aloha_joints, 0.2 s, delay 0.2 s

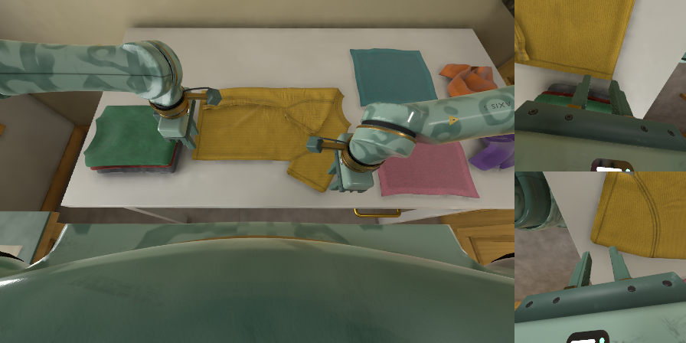R joints 93 51 -111 142 -141 93 -22, 299 -189 845, -1 -1 -100, 100 -3 -1, 31. L joints 93 44 -101 121 105 -94 14, 408 170 855, 0 0 -100, -100 4 0, 32. Torso joints 283. Base. Head 0 69. Camera 145 0 1291, 36 0 -93, 0 -100 0
[1.618, 0.773, -1.770, 2.104, 1.841, -1.643, 0.247, 0.29, 1.627, 0.891, -1.941, 2.481, -2.461, 1.625, -0.380, 0.28, 0.283, 0.000, 0.000, 0.000, 0.002, 1.200]

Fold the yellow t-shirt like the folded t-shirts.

[1.527, 0.778, -1.800, 2.113, 1.701, -1.588, 0.287, 0.29, 1.555, 0.817, -1.965, 2.418, -2.530, 1.587, -0.352, 0.28, 0.283, 0.000, 0.000, 0.000, 0.001, 1.200]
